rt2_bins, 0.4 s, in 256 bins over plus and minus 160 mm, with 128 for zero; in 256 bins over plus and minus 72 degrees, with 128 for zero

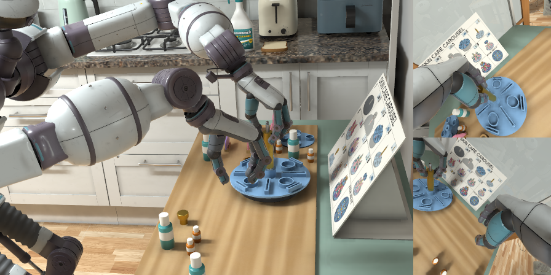R 802 -293 213, -1 0 -100, 95 30 -1, 38, tips 21 29 153, 34 87 155, 9 87 155. L 844 5 165, -1 2 -100, -97 25 1, 15, tips 23 -40 153, 34 -74 154, 9 -76 153. Base. Camera 963 -1376 821, -18 89 -42, 98 16 -8

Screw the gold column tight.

0 128 128 128 128 128 128 174 128 128 128 128 128 128 128 128 128 129 127 128 127 128 74 253 127 134 130 129 125 129 128 125 129 128 128 128
